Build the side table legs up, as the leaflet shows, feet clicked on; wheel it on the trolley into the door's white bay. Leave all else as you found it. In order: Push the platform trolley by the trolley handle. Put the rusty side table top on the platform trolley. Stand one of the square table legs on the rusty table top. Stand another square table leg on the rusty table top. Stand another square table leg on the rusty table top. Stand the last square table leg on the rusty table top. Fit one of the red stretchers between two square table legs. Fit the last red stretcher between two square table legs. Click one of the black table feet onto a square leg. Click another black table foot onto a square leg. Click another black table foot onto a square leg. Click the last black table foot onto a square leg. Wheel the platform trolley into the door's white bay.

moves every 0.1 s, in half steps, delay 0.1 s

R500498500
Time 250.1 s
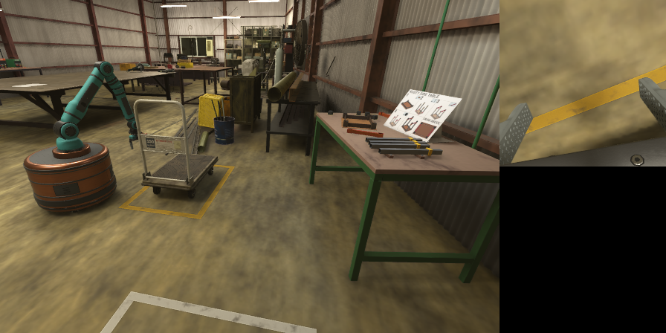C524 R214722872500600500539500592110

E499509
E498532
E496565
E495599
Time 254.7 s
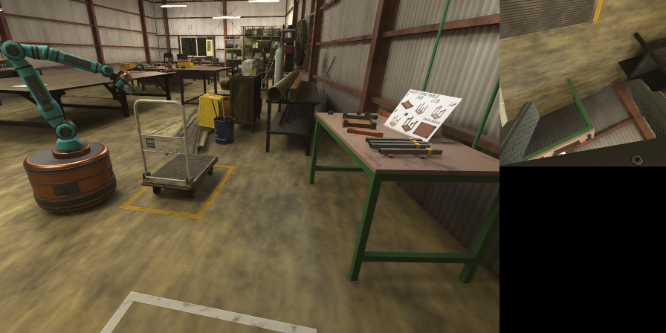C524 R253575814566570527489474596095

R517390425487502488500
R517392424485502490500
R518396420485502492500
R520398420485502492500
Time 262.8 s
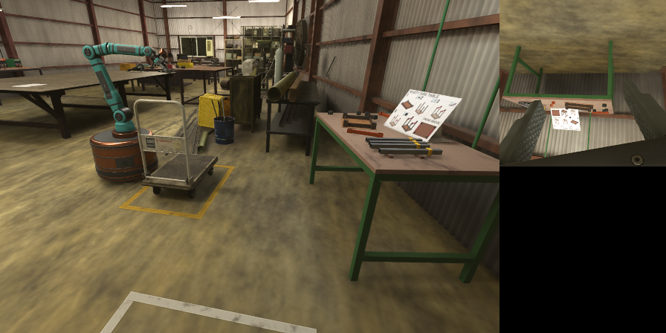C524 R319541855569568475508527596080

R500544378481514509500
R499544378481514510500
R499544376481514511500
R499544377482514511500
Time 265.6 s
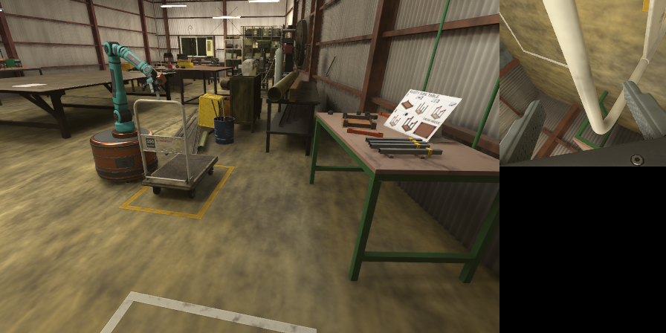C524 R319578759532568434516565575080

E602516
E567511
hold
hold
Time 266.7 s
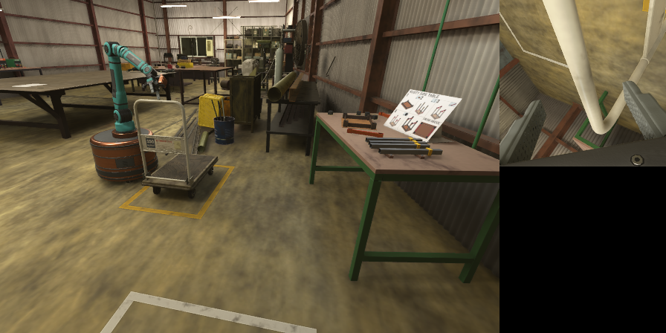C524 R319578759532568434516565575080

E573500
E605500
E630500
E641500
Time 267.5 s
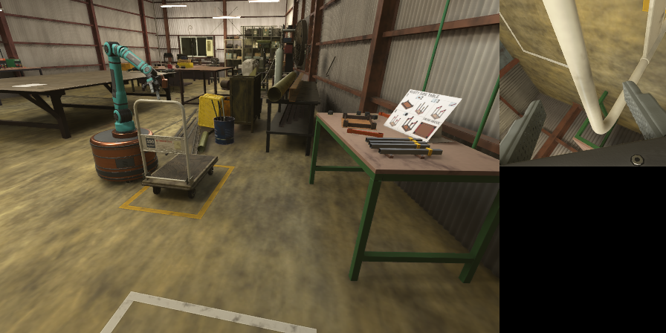C524 R319578759532568434516565575080

hold
hold
hold
hold
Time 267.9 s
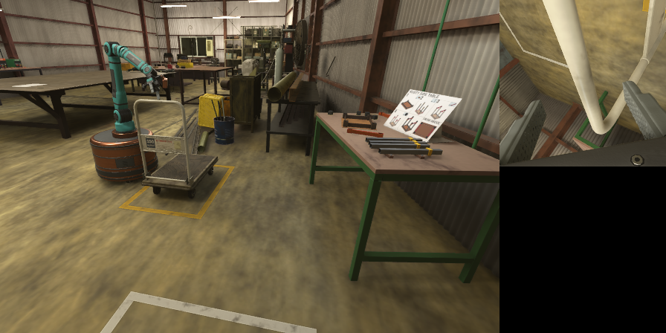C524 R319578759532568434516565575080

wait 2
R507514485
R516528469
R525540458
R522538460
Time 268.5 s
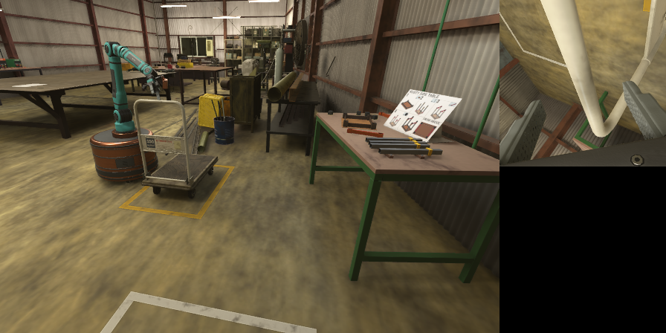C524 R320580757532568434516565575080

R517532467
R514528470
R513524476
R511520478
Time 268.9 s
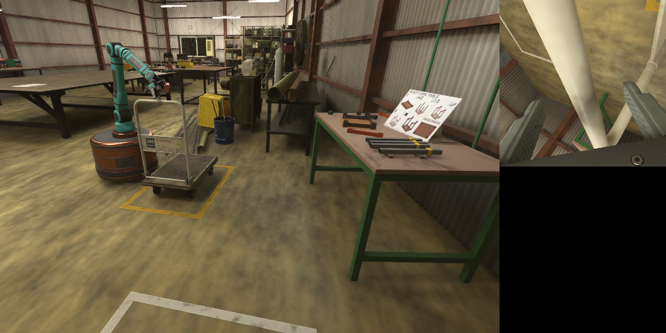C524 R324587750532568434516564575080

R507512487500498500500
hold
hold
hold
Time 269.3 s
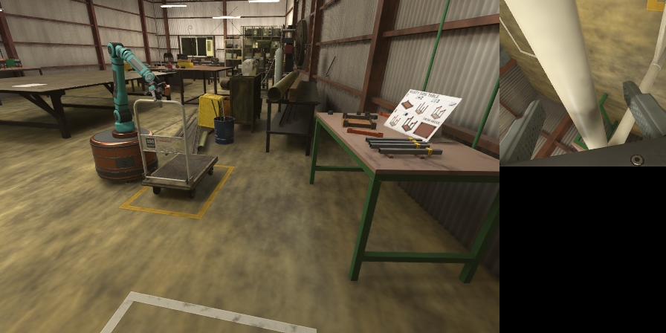C524 R326590747533568435515564575080

R500498502500500500460
R500498502500500500460
R500498502500500500460
R498496502500500500460
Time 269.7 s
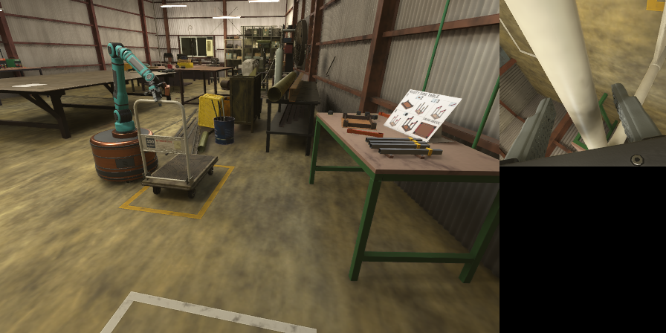C524 R326590747533568435515564575037

R498496502500500500471
hold
hold
hold
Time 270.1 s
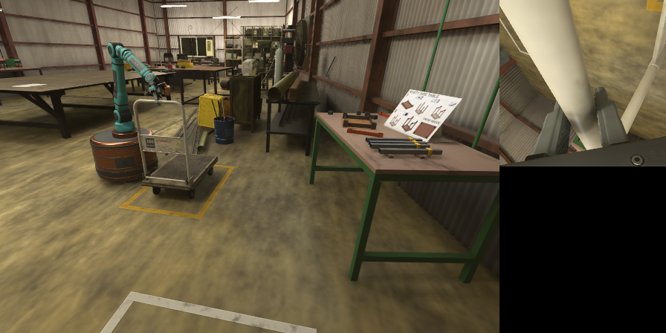C524 R326591747533569435515564575025

hold
R499494504500500500500
hold
hold
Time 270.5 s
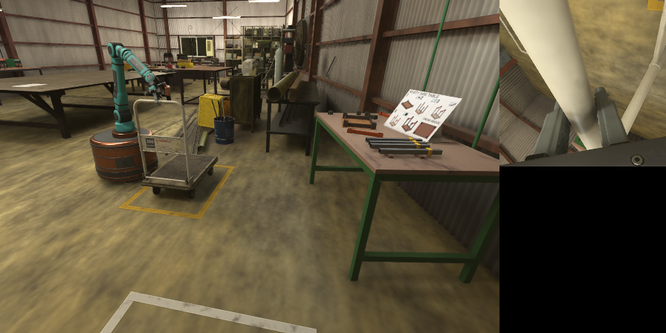C524 R326591747533568434516565575025

hold
B501499501
B502495504
B504490508
B507485512
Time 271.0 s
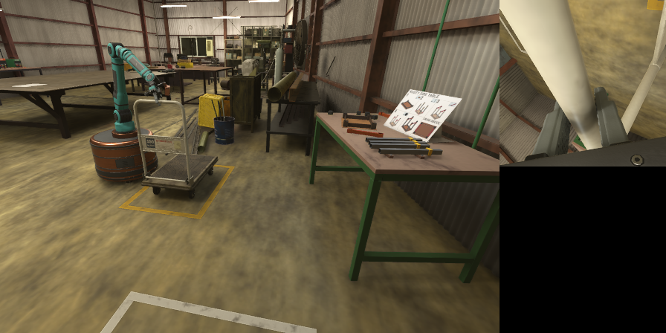C524 R327591747533568435515564575025

B510479516
B512474521
B514469525
B516465528
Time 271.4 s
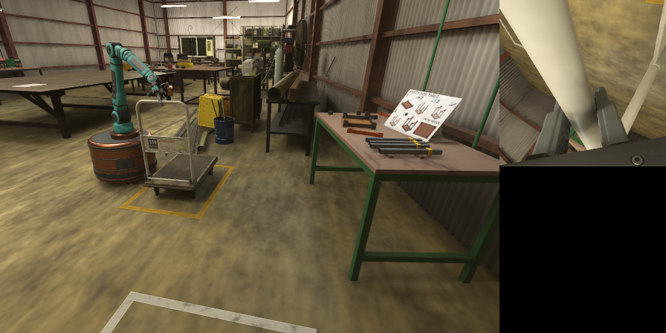C524 R336591744537568437511565576025

B519461532
B521456535
R501494504 B523452539
B524449542
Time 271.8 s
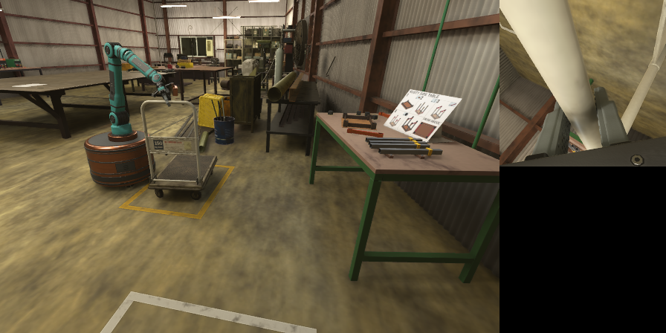C524 R349591741543568440504565576025

B526446544
B528442546
B529439549
B530437551
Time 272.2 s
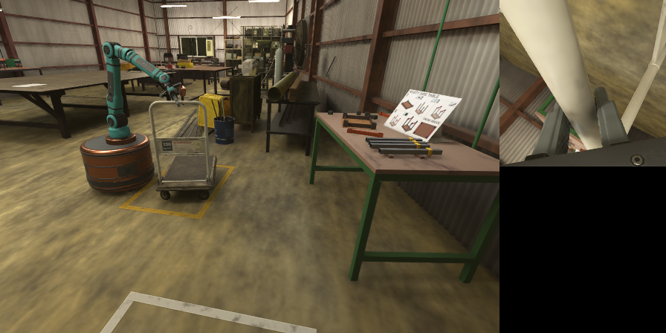C524 R372591740551568448492564576025

B532436552
B533434553
B533433555
B533432556
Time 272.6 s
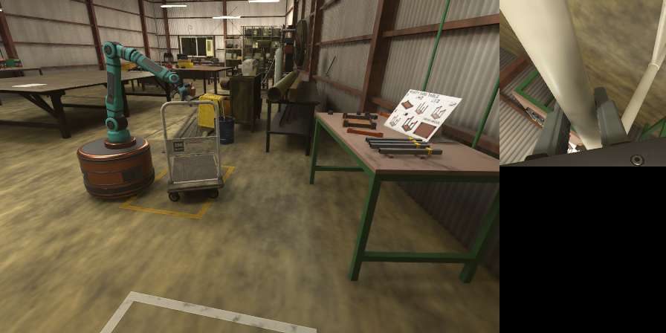C524 R393591741558568456481564574025

B534432555
B534432555
B534433555
B533433554
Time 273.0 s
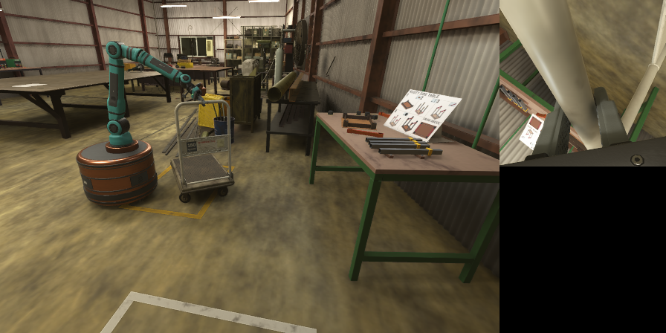C524 R417591747565568466469564570025

B532434553
B531436552
B530439550
B529441548
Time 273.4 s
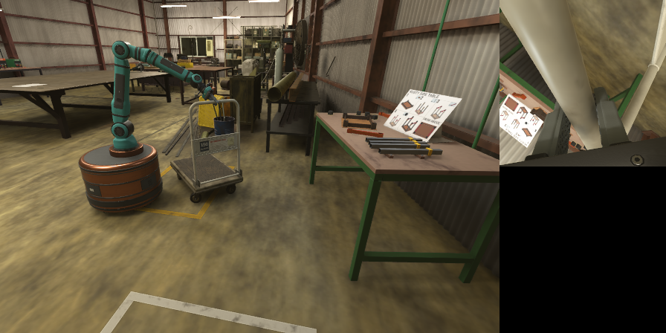C524 R441591757569568478457564563025

B528443546
B526446544
B524450540
B522454537
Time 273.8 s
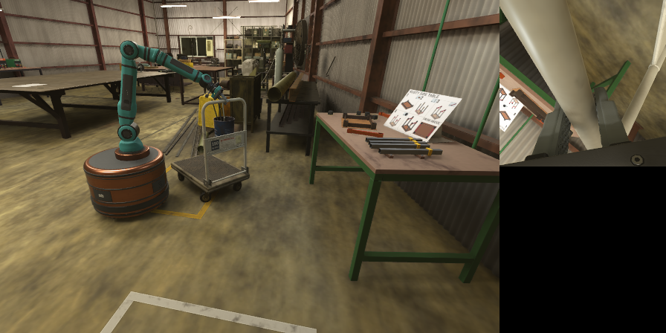C524 R457591766571569486450564558025

B520458534
B518462531
B515466527
B513471523
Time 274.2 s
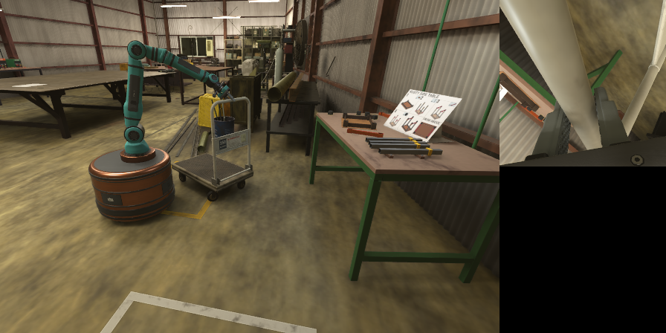C524 R468591776572569493444564553025

B511476519
B509481515
B506487511
B503492507
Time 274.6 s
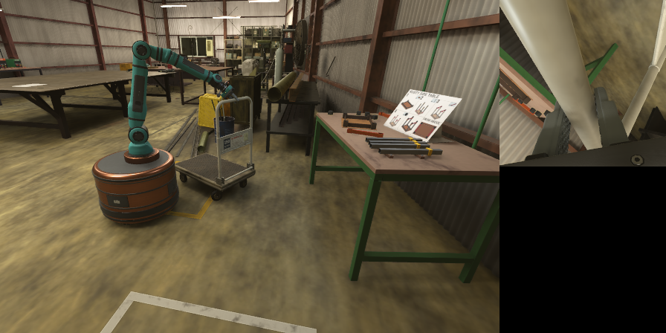C524 R475591781573569497441564549025

hold
hold
R498496501500500500500
B500498499
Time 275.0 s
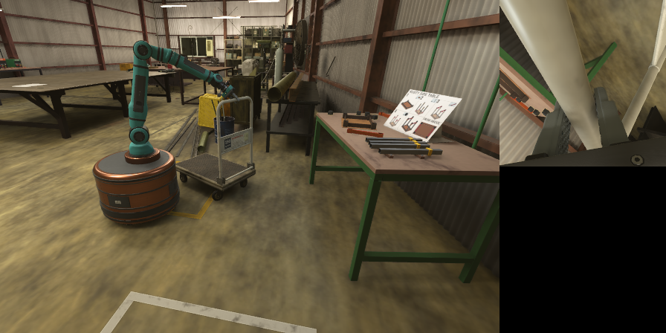C524 R475591782572569497441564549025

B501493497
B501487493
B501481488
B501474484
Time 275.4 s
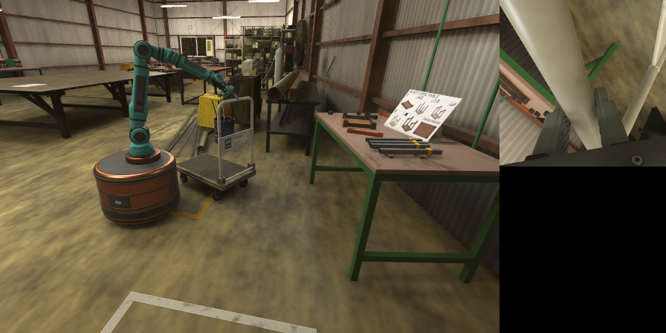C524 R478591776572569496441564550025

B501467480
B501461477
B501457474
B501452472
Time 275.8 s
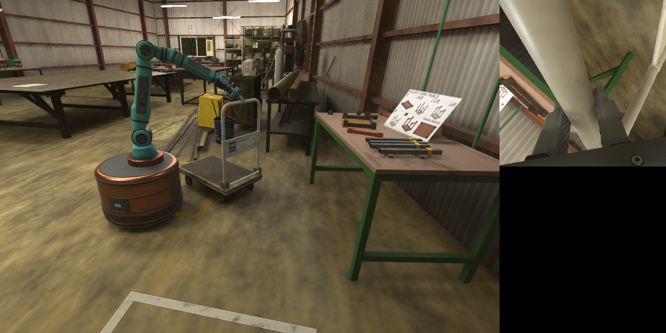C524 R490591754572569492444564553025

B501447469
B501442466
B501438463
B501435461
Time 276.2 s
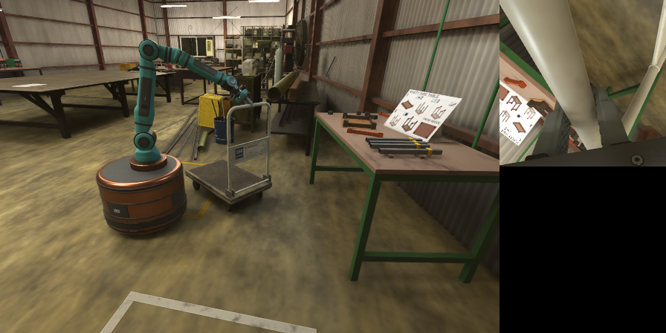C524 R509591709571569484451564559025

B501432460
B501429458
B501427457
B501426456
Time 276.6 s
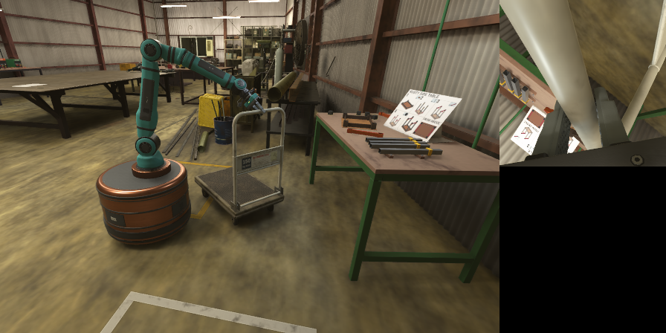C524 R524590657568569476459564565025

B501425456
B501425456
B501425456
B501426456
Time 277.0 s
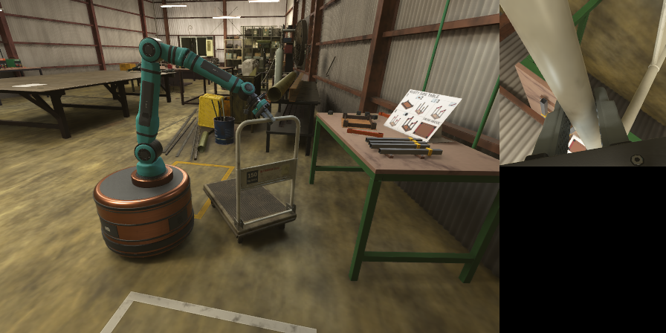C524 R533590599565569467468564570025

B501427457
B501429458
R494498500 B501432460
B501435462
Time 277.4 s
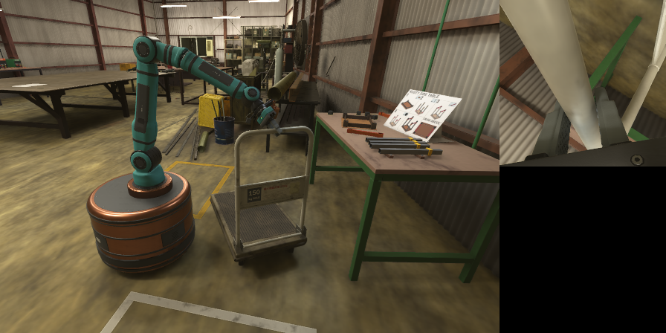C524 R535590550561569460476564573025

B501438464
B501442466
B501447468
B501452471
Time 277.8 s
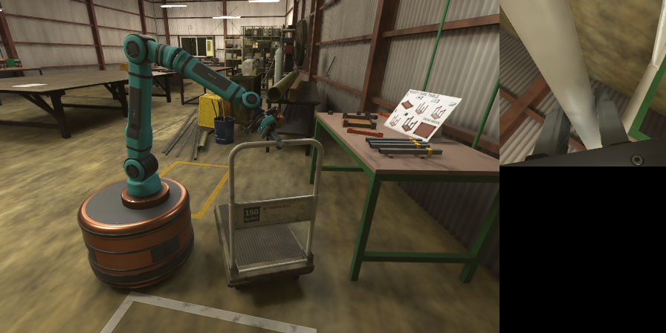C524 R530590498556568453485564575025

B501458475
B501463478
B501469482
B501474485
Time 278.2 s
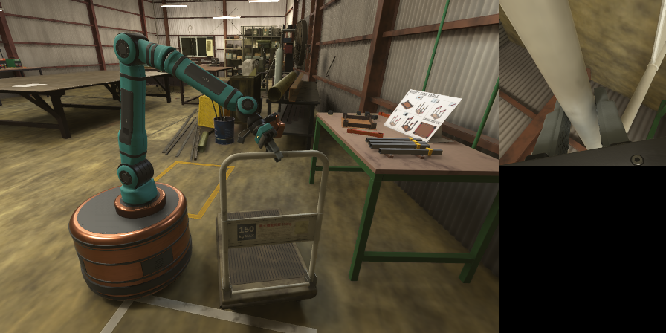C524 R525590469552569449490564576025

B501481489
B501487492
hold
hold
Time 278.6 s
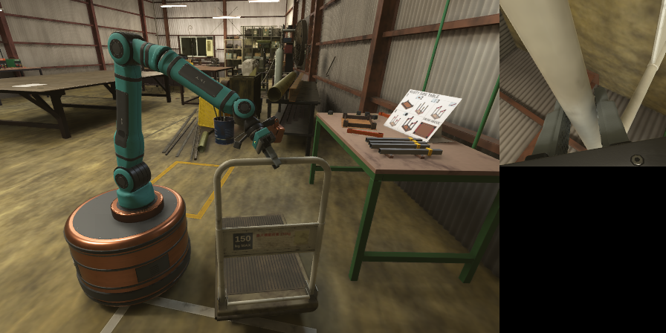C524 R523590458551569448492564576025

hold
hold
hold
R497498501500500500500
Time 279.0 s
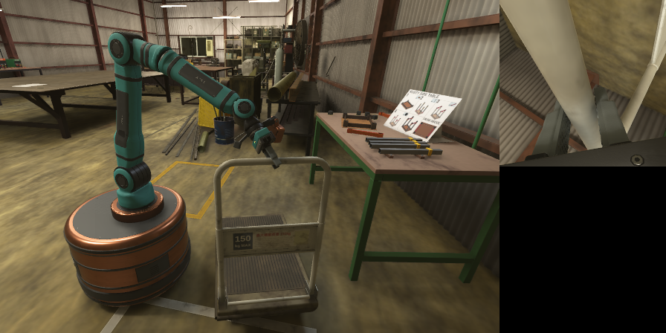C524 R523590459551569448492564576025

B499501498
B497504493
R497498501 B495508486
B492513479
B490517473
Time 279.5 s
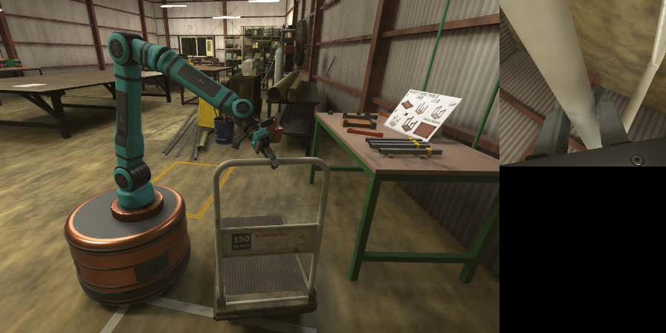C524 R520590456550569447494564577025

B487520467
B485524461
B483528455
B482532450
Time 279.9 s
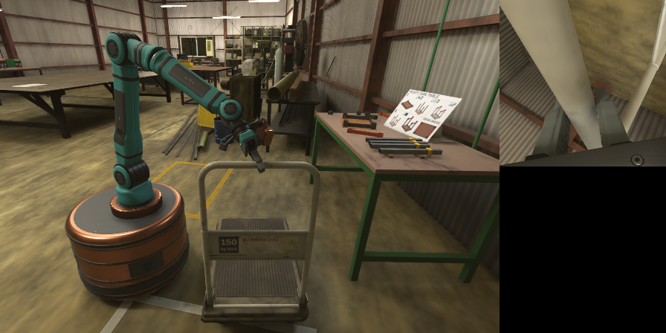C524 R507590449546569443500564577025

B480535445
B478538439
R495498503 B477540434
B475543430
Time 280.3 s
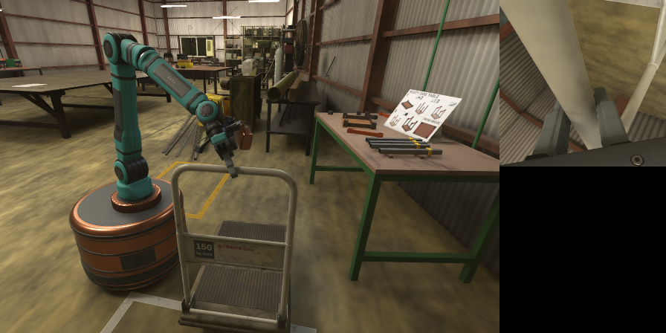C524 R482590438536568436513564576025

B474546427
B473549423
B472551420
B471552418
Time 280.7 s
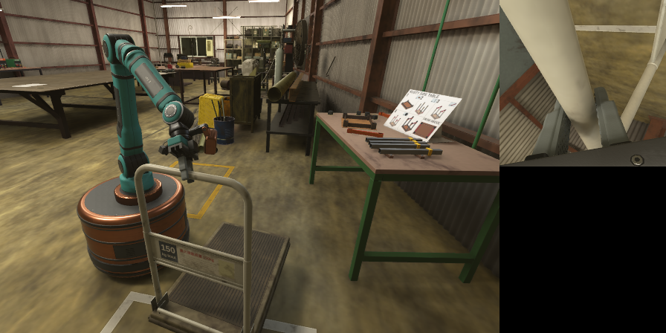C524 R446590429521568430529564571025

B471553416
B471554414
B470555413
B470555413
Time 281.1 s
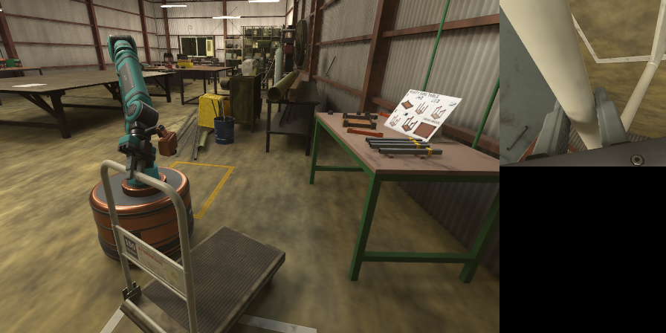C524 R404590430503568427546564562025

B470555413
B470555413
B470554414
B471553416
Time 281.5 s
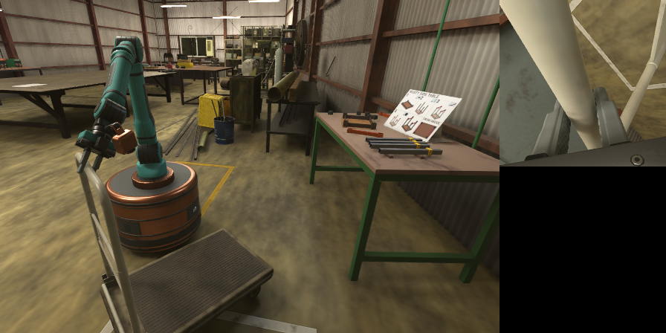C524 R357590443482568429562564546025

B472552419
B473550421
B473548424
B474546427
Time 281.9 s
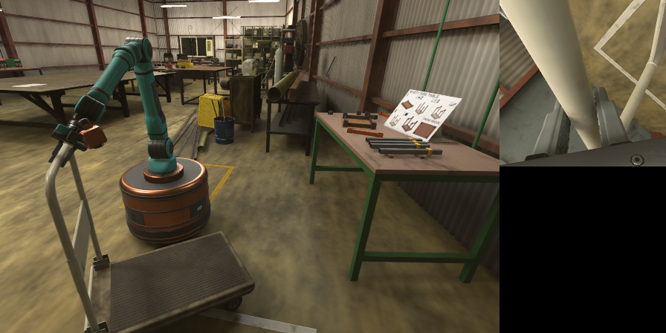C524 R326590461468568435570564532025

B475543431
B477540435
B479538440
B480535444
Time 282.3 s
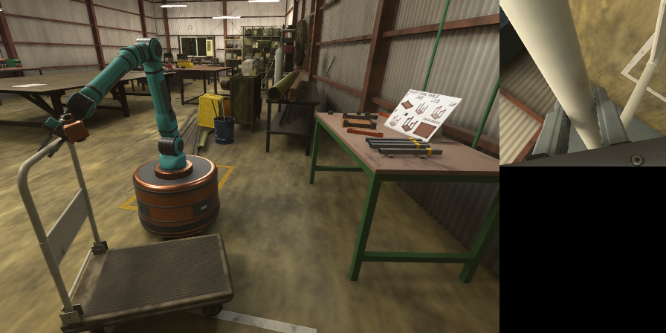C524 R297590488453568444576564515025

B482531450
B484527456
B486523462
B488520468
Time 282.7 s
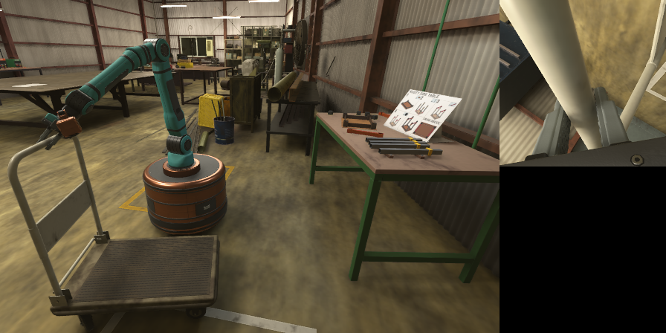C524 R284590505447568450577564505025

B490516474
B493512480
B495508487
B498504494
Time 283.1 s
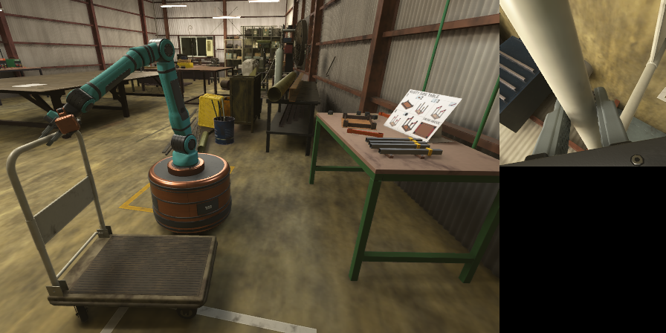C524 R277590517443568455577564498025

hold
hold
hold
R502496501500500500500
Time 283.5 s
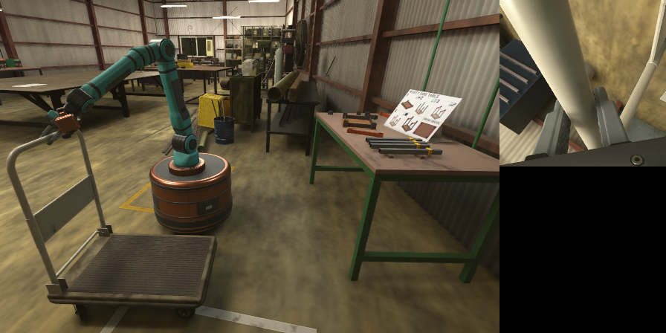C524 R276590518442568455577564498025

B500503501
B499511505
B499521509
B498531515
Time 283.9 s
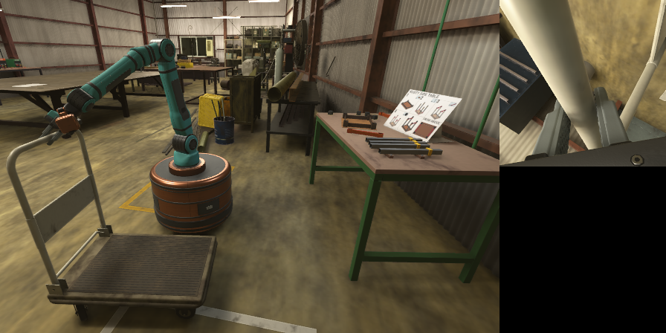C524 R279590517443568454577564498025

B497539519
B496547523
B496554525
B496561528
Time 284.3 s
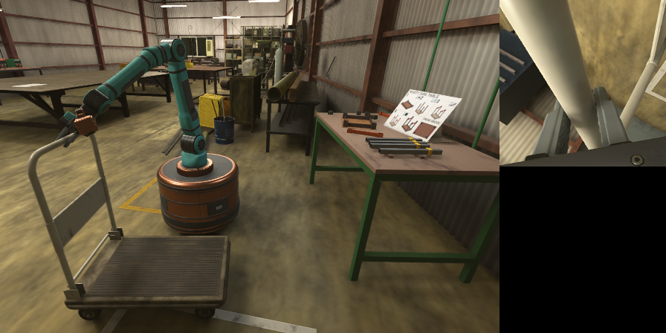C524 R303590510445568452577564502025

B495565530
B495568532
B494570533
B494571533
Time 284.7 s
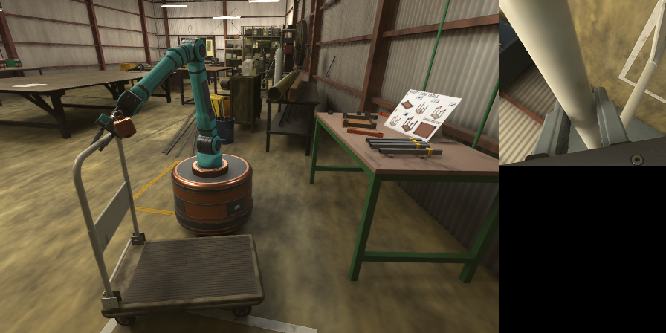C524 R353590498450568446576564510025

B494570532
B495567531
B495563530
B495559527
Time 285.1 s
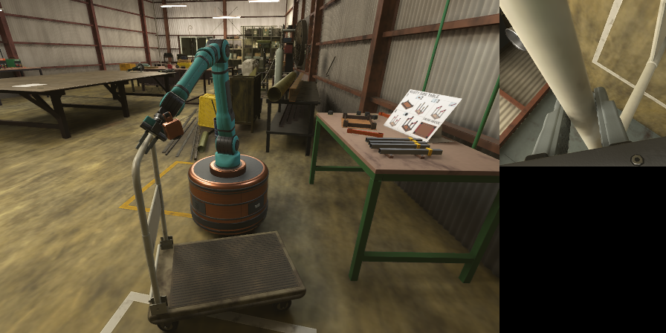C524 R402590492456568441575564517025

B496553524
B497545521
B498536517
B498528513
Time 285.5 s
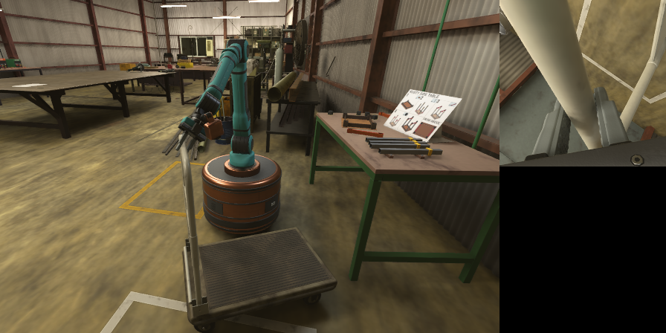C524 R434590491460568439574564522025

B499518509
B499508504
hold
hold
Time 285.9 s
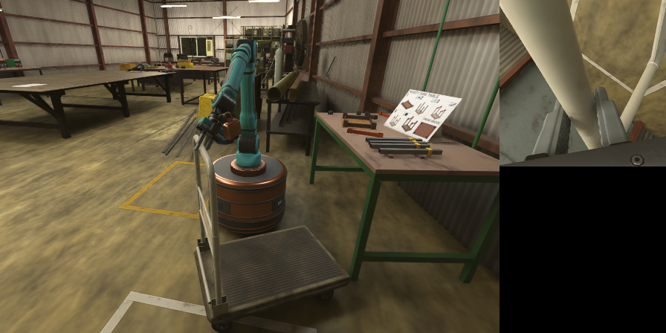C524 R448590491462568438573563525025

hold
hold
hold
R501496501500500500540
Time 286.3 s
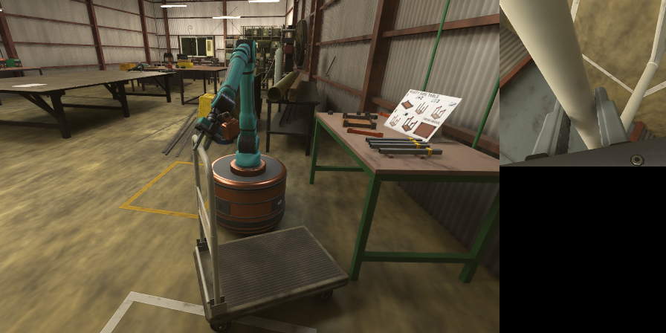C524 R447590491462568438573563524025

R501496501500500500540
R501498501500500500540
R500498503500500500521
hold
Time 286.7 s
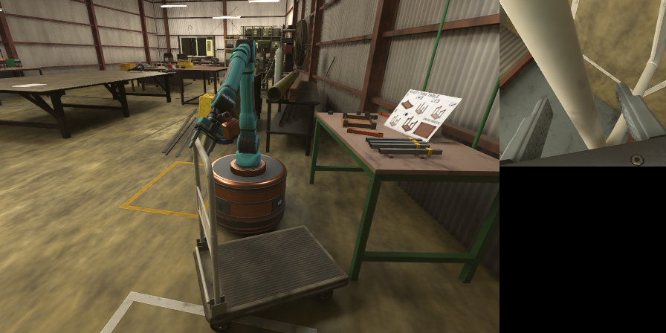C524 R447590491462568438573563525073

hold
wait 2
R505490507
R514476521
R523458537
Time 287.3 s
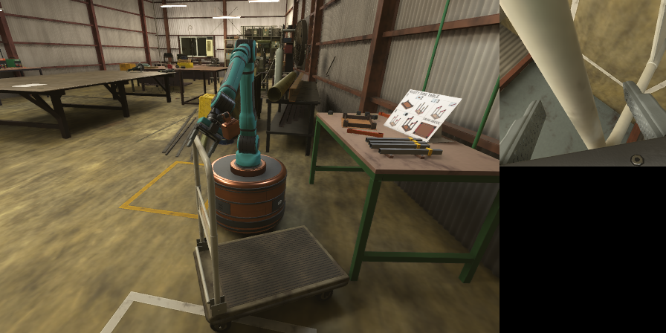C524 R447590491462568438573563525080

R533440552
R541430562
R547422570500502497500
R550416576497502494500
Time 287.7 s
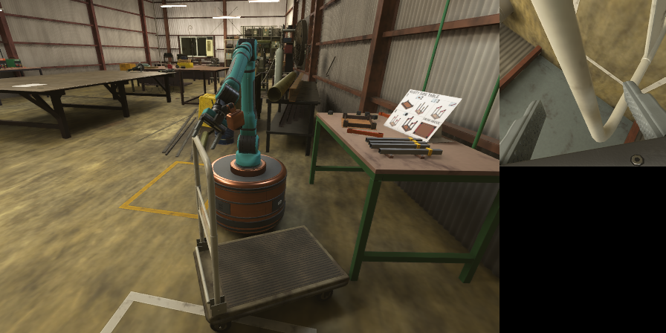C524 R454579501462568438573563525080

R553414578495504490500
R559414578495504487500
R559416578495504485500
R559416578496504483500
